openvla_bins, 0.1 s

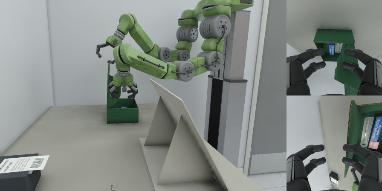R -219 -192 1159, -54 83 9, 83 52 21, 41, tips 18 -30 131, 18 27 129, -18 27 129, -18 -30 131. L -102 2 1054, -9 69 72, -99 1 -13, 44, tips 18 30 130, 18 -30 130, -18 -29 130, -18 29 131. Base. Camera 364, 1 -98 -20

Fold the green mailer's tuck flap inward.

132 130 129 128 128 128 90 128 128 128 128 128 128 128 128 128 128 128 128 128 128 129 128 128 128 89 128 128 128 128 128 128 128 128 128 128 128 128 128 128 128
